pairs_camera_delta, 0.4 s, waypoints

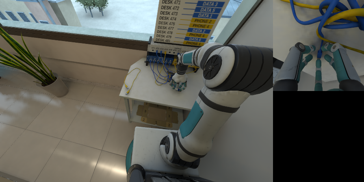R 338 -26 750, 15 70 70, 97 3 -24, 38, tips 0 -27 147, 26 -9 147, 16 22 147, -16 22 146, -25 -8 147. Base. Camera 616, 0 -58 -81

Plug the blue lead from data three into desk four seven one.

position x=-1 y=+6 z=+7 rotation rx=+0.1 ry=+0.0 rz=+0.0 grip=-3 thumb thumb_x=+0 thumb_y=+4 thumb_z=+0 index index_x=-4 index_y=+1 index_z=-1 middle middle_x=-2 middle_y=-3 middle_z=+0 ring ring_x=+0 ring_y=+0 ring_z=+0 little little_x=+3 little_y=+1 little_z=+0 | base forward=+0 left=+0 turn_left=+0.0
